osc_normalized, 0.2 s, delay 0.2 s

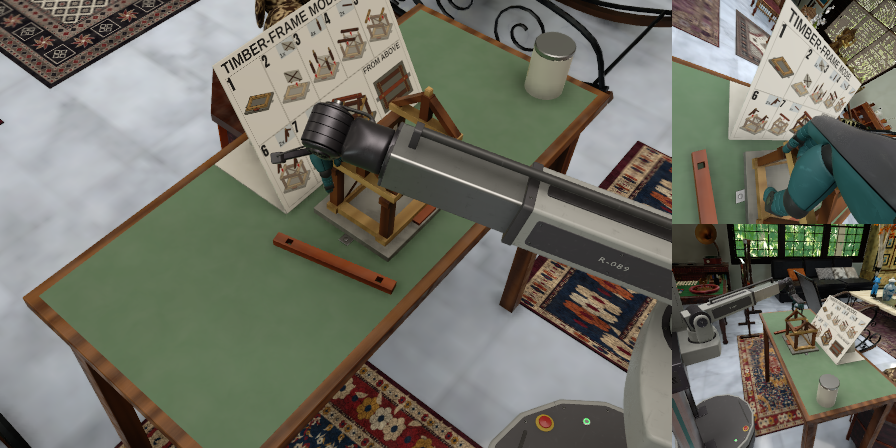R 750 -13 188, -12 -3 -99, 55 -83 -5, 31, tips 15 14 122, 15 83 123, 7 36 86, -9 31 78, -18 32 70. Base. Camera 333 817 1188, 27 -57 -78, -90 -43 0

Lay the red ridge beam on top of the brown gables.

[-0.034, 0.078, -0.165, 0.005, -0.046, -0.218, 0.35, 0.000, 0.000, 0.000, 0.000, 0.000, 0.000, 0.000, 0.000, 0.000, 0.000, 0.000, 0.000, 0.000, 0.000, 0.000, 0.000, 0.000, 0.000]
